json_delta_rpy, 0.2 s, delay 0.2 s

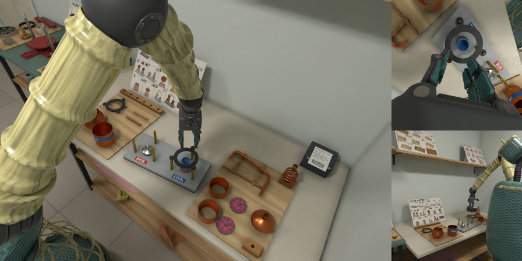R 614 -404 170, 1 1 -100, -50 86 0, 41. Base. Camera 30 -694 913, 63 28 -72, 46 -89 5

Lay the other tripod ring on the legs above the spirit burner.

{"arm": {"position": {"x": 14.3, "y": 46.2, "z": -5.0}, "rotation": {"roll": -0.2, "pitch": -0.1, "yaw": -0.4}, "grip": 0.40}}
